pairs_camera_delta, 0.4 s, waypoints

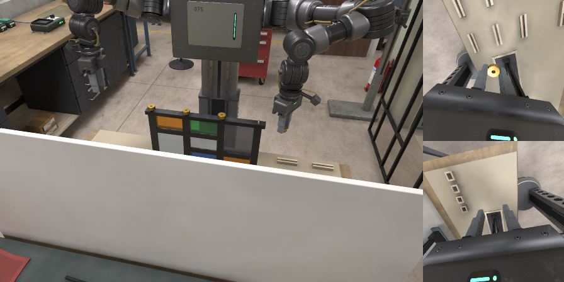R -405 -199 1118, -1 79 62, 15 -61 78, 41. L 250 -48 1080, -1 79 61, -66 45 -60, 25. Base. Camera 1722, 1 -79 -62

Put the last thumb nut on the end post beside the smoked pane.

R: position x=+0 y=+0 z=-1 rotation rx=+0.0 ry=-0.1 rz=+0.2 | L: position x=-55 y=-51 z=-60 rotation rx=+0.3 ry=-0.1 rz=+0.1 grip=-25
